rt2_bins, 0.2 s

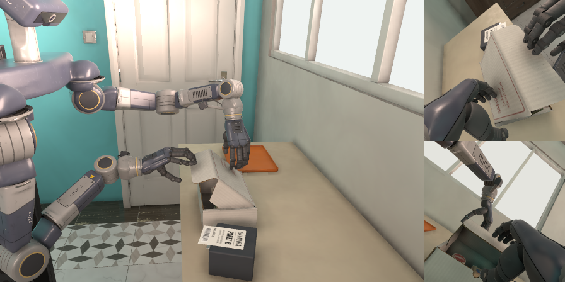R 433 82 152, 79 22 -57, 55 14 82, 68, tips 15 5 124, 21 89 125, 4 88 125, -12 89 122, -27 88 110. L 574 180 152, -10 27 -96, -34 90 29, 67, tips 15 -5 124, 21 -85 126, 4 -88 125, -12 -89 122, -28 -91 109. Base. Camera 561 -825 599, -5 93 -36, 100 6 2

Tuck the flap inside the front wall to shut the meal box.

0 126 141 125 129 120 128 74 128 128 128 128 128 128 128 128 128 128 128 128 128 128 128 131 121 127 130 131 126 71 128 128 128 128 126 128 128 128 128 128 128 128 128 128 128 128 128 128
